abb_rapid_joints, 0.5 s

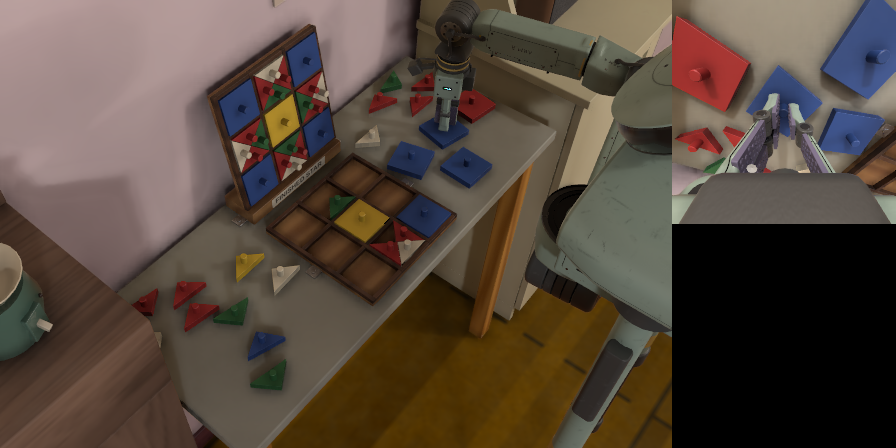R joints 86 100 -88 99 -80 90 -12, 647 -302 36, 0 0 -100, -42 91 0, 10. Torso joints 592. Base. Camera 56 736 1133, 41 -48 -77, -77 -64 -1
MoveAbsJ [85.5,99.8,-88.0,98.5,-80.0,90.5,-11.8], vmax, fine, tool0;
g_MoveTo 10.3;
Set_torso [591.6];
Set_base [0.0,0.0,0.0];

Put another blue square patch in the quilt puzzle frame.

MoveAbsJ [85.0,102.1,-85.6,98.2,-77.4,92.5,-11.4], vmax, fine, tool0;
g_MoveTo 0.0;
Set_base [-0.1,-0.1,0.0];
